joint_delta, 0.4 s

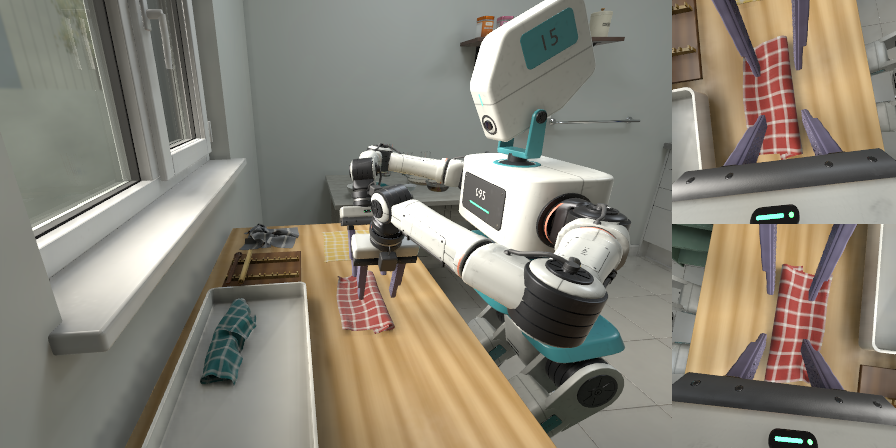R joints 98 31 -88 106 -76 73 -16, 415 -4 57, -1 37 -93, 100 2 0, 62. L joints 92 47 -81 113 -76 78 -23, 415 95 56, 1 -38 -93, -100 -2 -1, 62. Torso joints 212. Base. Camera 561 803 485, -7 -94 -34, -100 8 -1

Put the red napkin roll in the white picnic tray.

R490501493503489491500500 L502503480503495483495500 T499 B500500500
